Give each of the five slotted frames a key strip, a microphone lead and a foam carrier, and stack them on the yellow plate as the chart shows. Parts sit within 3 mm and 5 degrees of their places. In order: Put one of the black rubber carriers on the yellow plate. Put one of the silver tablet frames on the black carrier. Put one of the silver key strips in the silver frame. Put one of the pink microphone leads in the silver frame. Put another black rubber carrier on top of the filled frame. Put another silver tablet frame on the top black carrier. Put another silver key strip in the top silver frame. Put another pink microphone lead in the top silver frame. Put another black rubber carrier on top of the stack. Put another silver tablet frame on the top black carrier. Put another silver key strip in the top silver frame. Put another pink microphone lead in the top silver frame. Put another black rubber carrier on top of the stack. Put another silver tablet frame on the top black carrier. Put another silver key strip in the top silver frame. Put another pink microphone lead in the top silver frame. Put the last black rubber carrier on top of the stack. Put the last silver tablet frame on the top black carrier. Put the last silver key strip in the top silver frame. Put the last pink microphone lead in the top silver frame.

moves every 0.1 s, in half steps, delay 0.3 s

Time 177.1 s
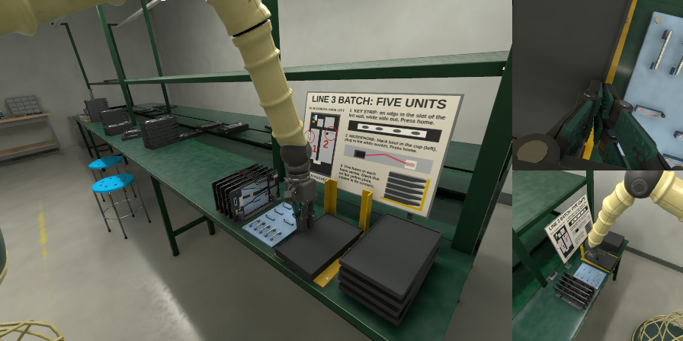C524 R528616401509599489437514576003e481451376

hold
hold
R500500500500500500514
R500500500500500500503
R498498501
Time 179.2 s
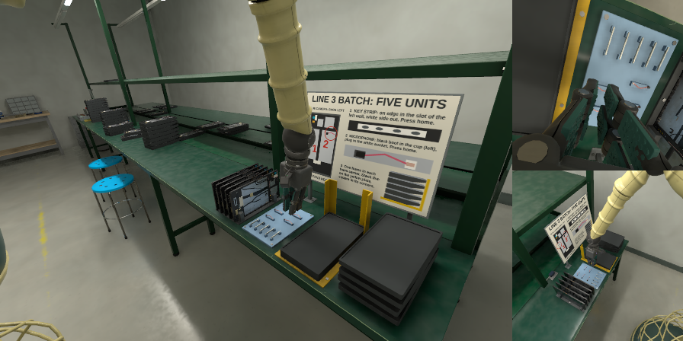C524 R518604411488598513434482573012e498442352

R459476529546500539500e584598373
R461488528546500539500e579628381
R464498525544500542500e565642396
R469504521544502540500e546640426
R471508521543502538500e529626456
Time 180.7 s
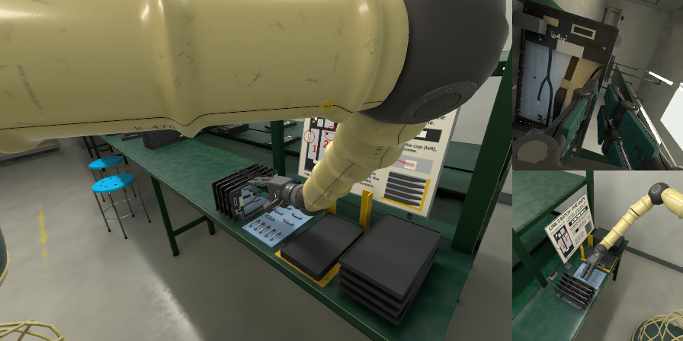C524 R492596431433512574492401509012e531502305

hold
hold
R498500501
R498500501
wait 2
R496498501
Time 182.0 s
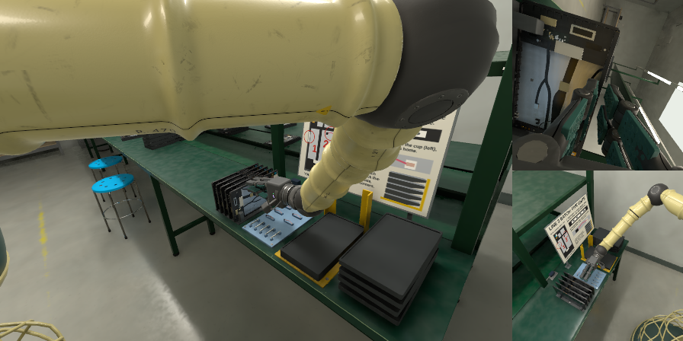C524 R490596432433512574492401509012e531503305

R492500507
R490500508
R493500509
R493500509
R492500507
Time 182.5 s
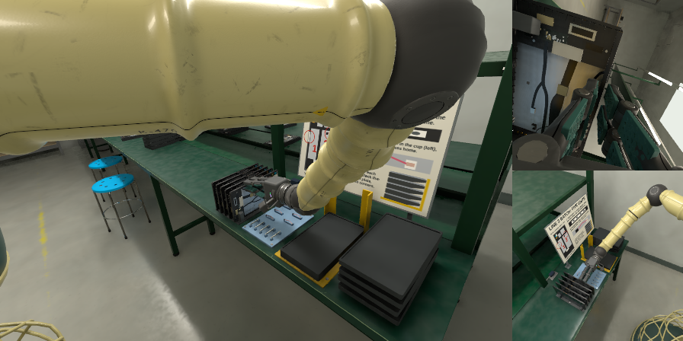C524 R488597434433512574492401509012e531504307

R490500508
R500498500
R499498498
hold
hold
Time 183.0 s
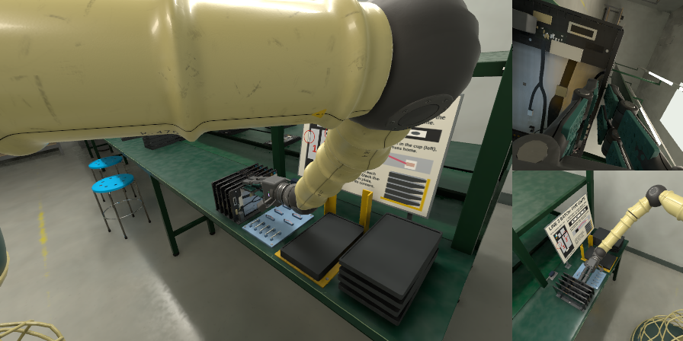C524 R487597435434512574492401509012e530504308

hold
hold
R498500501
R496500501500500500488
hold
hold
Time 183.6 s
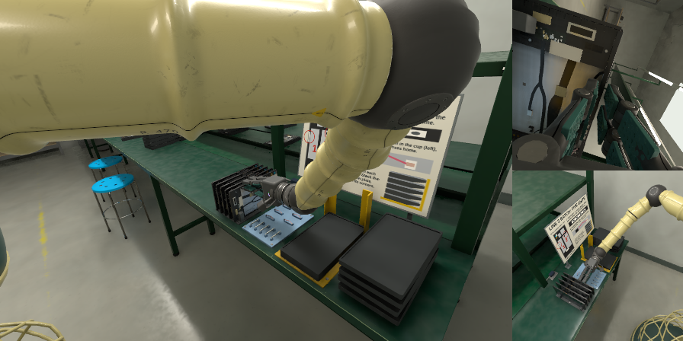C524 R487597435434512574492401509012e530504308

hold
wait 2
R499476503
R499452503
R498434501
R497432497499500496500
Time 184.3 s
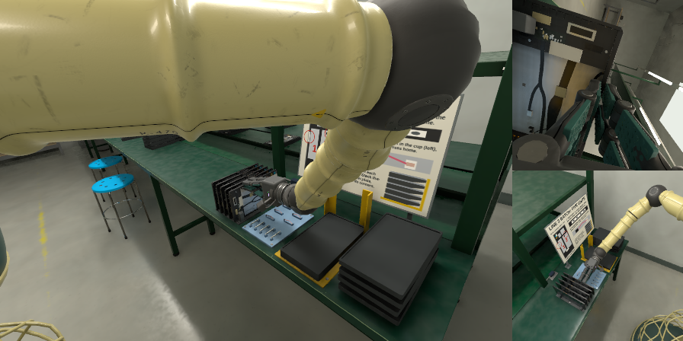C524 R487597435434512574492401509006e530504308

R503454490490500489500
R509480482478500480500
R512500474472500474500
R513508470468498469500
R513512470465498468500
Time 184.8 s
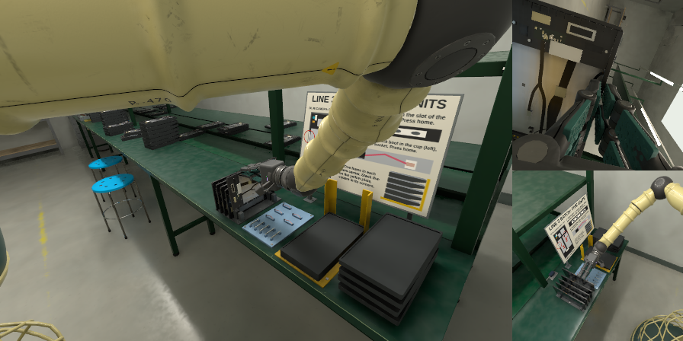C524 R487583434435517574488402513006e531492303

R513512470465500468500
R513512470465500468500
R517512469465500468500
R517512469465500468500
R515512469465500468500e411386608
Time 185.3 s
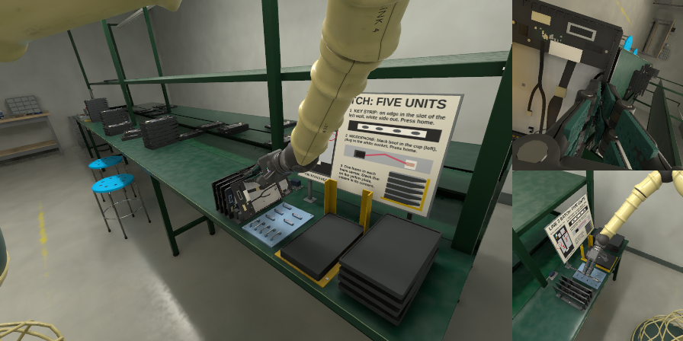C524 R491585427443550565467413537006e527466308

R515512469465500468500e396394621
R516512467463500466500e391412619
R516512467463500466500e391430613
R518510466465500468500e385446613
R517510469465498468500e377458615
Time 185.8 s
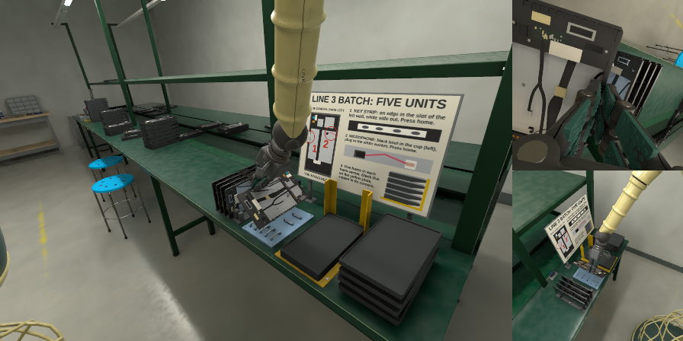C524 R495588418462580546446440560006e508438331

R518514466465500468500e374476617
R525524457468500469500e383500613
R534536446472500474500e411522595
R543550440481500483500
R548558438490500491500
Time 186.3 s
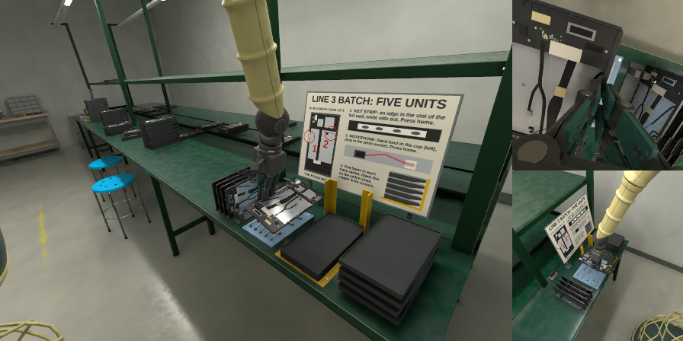C524 R500591409487598517435479573006e479425359

R551562440
R549558447
R548546473
R547534502
R540520524
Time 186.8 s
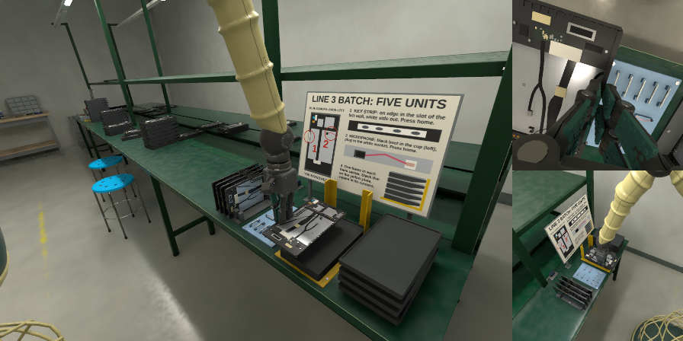C524 R512604393503600500434502575006e476434369

R527510529
R513502519
hold
hold
hold
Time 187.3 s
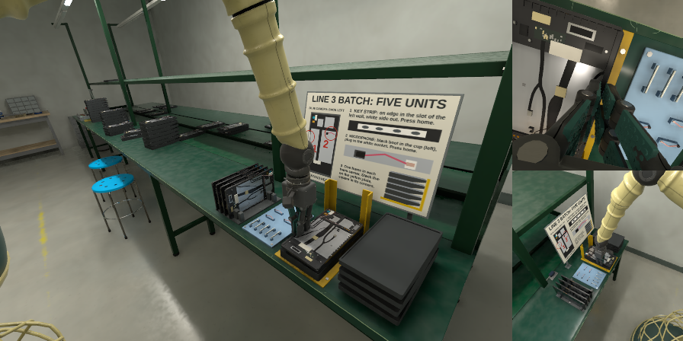C524 R524613393503600500434502575006e483444369

hold
R499502503
R499506503
R501508502
R500506500
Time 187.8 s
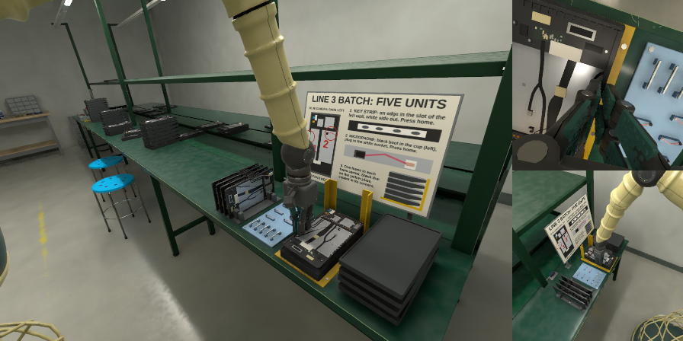C524 R524613394504600500434502575006e484444369

R499502498
R499502496
R499502496500500500500
R499506498499500503500
R500506500499500504500
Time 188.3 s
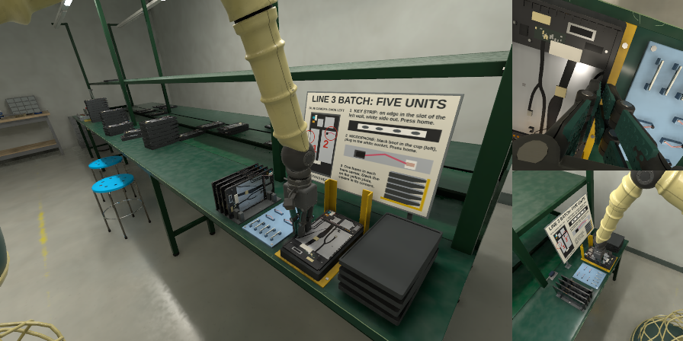C524 R524615394504600500434502575006e484446370

R500506500
R500504500
R500498500
hold
hold
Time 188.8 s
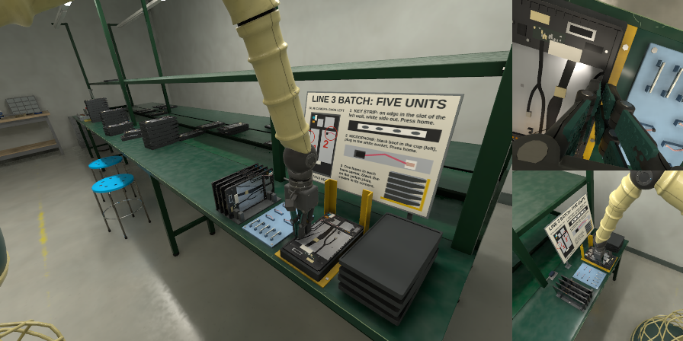C524 R524616394501600499433501575006e485447369

hold
hold
hold
R500492500
R500486500502500499500
R499486503504500499500
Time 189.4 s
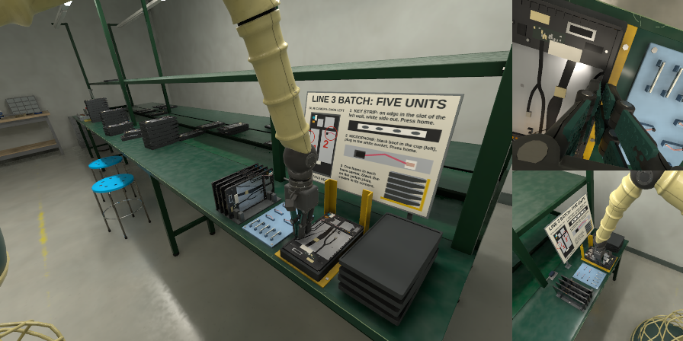C524 R524616394501600500433501575006e486447369

R499488503504500499500
R501492502504500499500
hold
hold
R498498501
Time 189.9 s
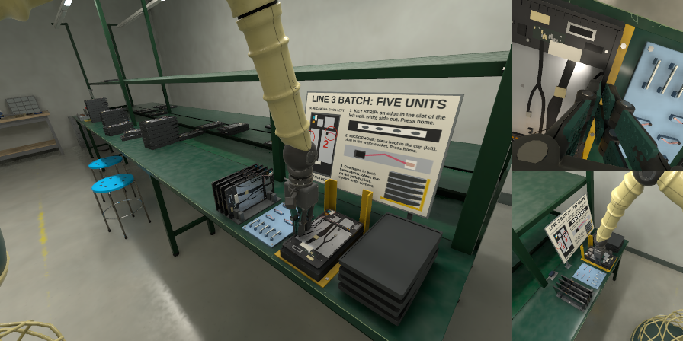C524 R524614394502600502433500575006e486445367

hold
R498500501
R498504501
R498506501500498500500
R499504498
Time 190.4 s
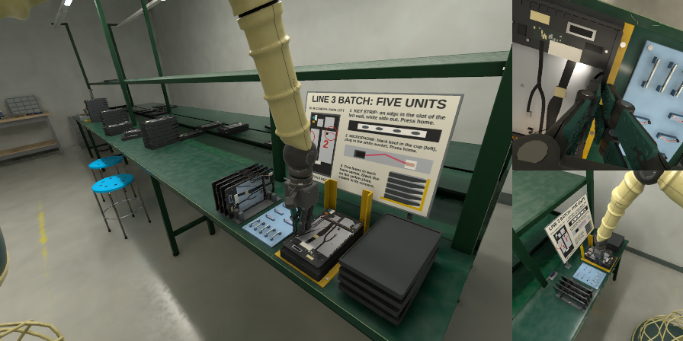C524 R524613394502600503433499575006e487444366

R501502496
R501502496498500501500
R499502498
R500504500497500499500
R500506500497500499500
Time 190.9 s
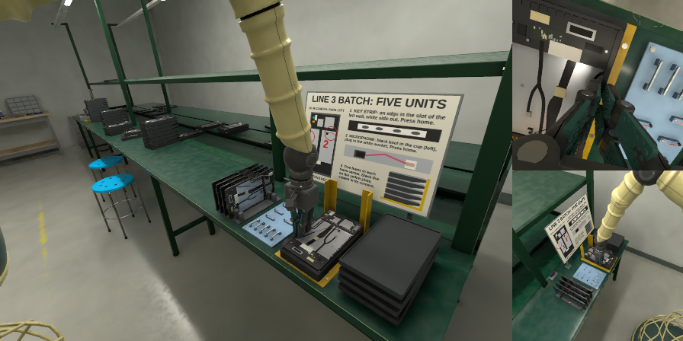C524 R524615394501600503433499574006e488445366

R498506501497500499500
R498506501
R500498500
hold
hold
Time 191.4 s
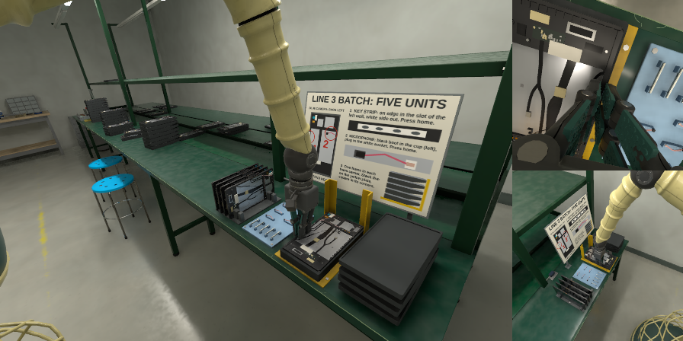C524 R524616394501600500433501574006e486447369

hold
R498498501500500500500
hold
hold
R500496500
R500490500
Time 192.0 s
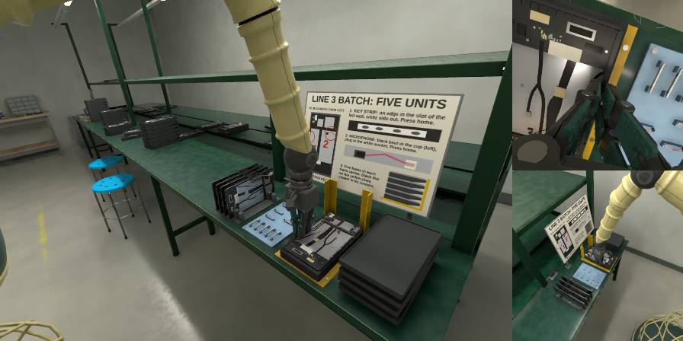C524 R524616394501600500433501574006e486447369

R498486501502500499500
R499486503506500498500
R499490503
hold
hold
hold
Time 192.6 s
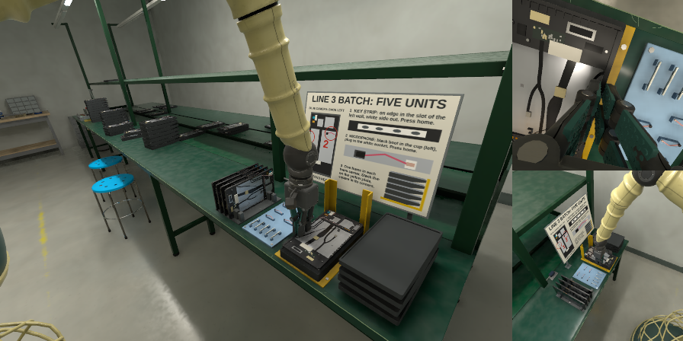C524 R524614394501600502433499574006e487445367

R500498500
R502500499500502500500
R501504497
R499506498
R499504498
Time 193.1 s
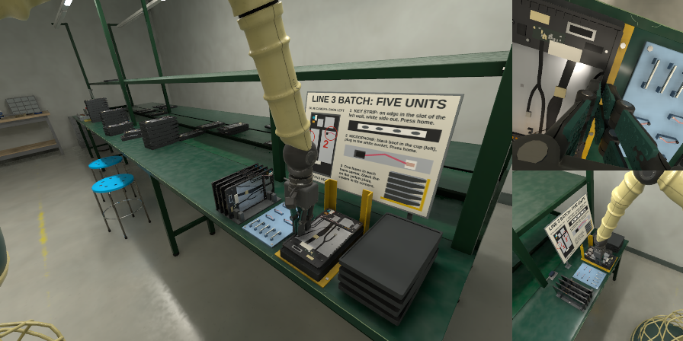C524 R524613394501600502433499574006e487444366

R501500496
R501502496
R499504498497500499500
R500506500496500499500
R501506502496502501500
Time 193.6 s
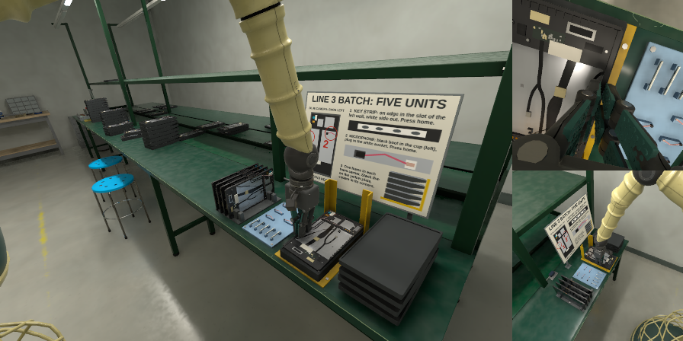C524 R524615394501600502434499575006e488445366

R500506500
hold
R500498500500500500500
hold
hold
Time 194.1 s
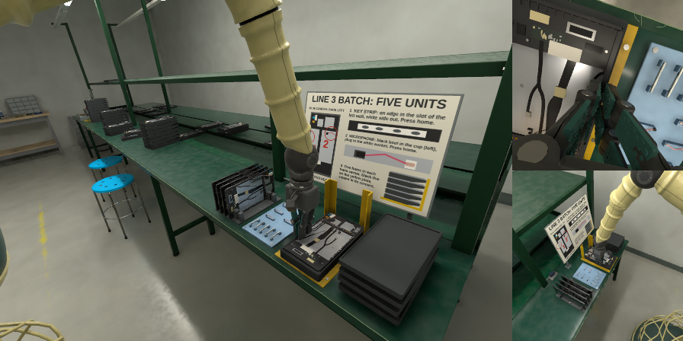C524 R525616394501600500434500575006e487447368

hold
hold
hold
R497492499
R498486501
R499486503504500499500
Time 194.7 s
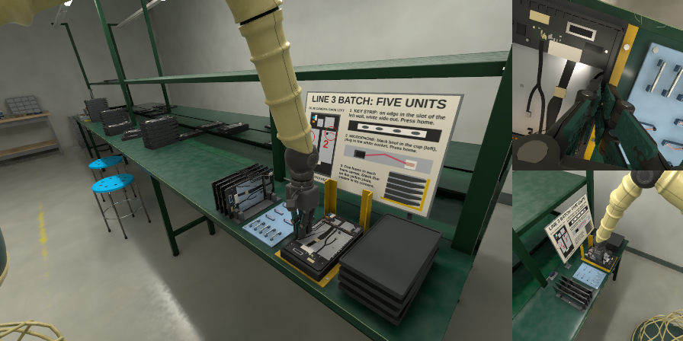C524 R525616394501600500433500575006e487447368

R499488504506500498500
hold
hold
hold
hold
